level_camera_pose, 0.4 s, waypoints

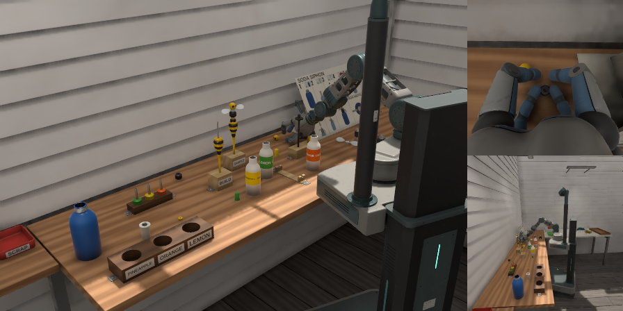R 230 831 2064, -51 64 57, 83 54 13, 31, tips 0 -24 156, 22 0 155, 0 26 156, -25 0 157. Base. Camera 859, -1 41 91, 100 3 0
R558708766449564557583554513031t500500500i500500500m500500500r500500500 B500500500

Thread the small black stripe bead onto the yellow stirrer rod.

R558706766449564557583554513014t500501501i500500501m500496500r503500500
